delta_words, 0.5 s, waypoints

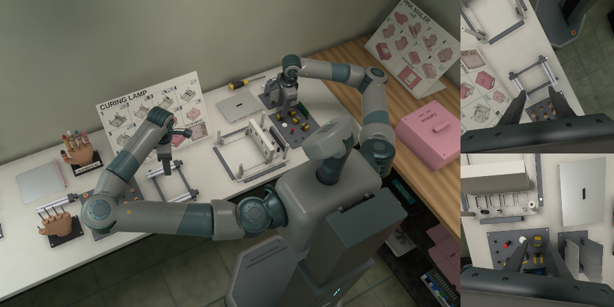R 286 1388 1203, 0 100 0, -25 0 97, 50. L -178 1277 825, 0 100 0, 13 0 -99, 60. Base. Camera 1464, 3 82 57, 100 -4 0

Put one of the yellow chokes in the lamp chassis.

R down 43 ccw 2 close 14 L right 0 tipaway 0 B500500500
